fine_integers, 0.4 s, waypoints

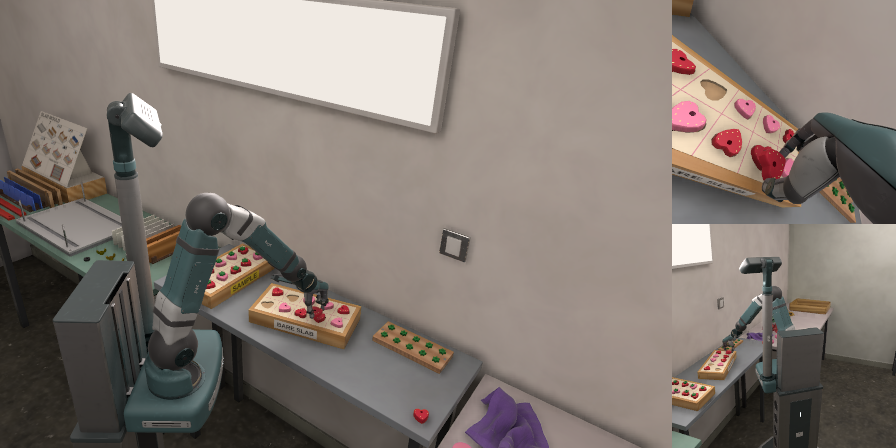R 418 330 103, 8 -7 -99, 64 76 0, 23, tips 16 20 124, 15 70 125, 7 45 65. Camera 366 -966 1081, 6 89 -46, 100 -4 6
41815,33045,10320,10433,28556,-613,2251,1594,2012,12433,1533,7045,12517,660,4481,6452

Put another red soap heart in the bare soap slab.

35355,43814,10370,6694,29535,-352,731,1651,2732,12324,1614,6319,12386,661,4482,6442
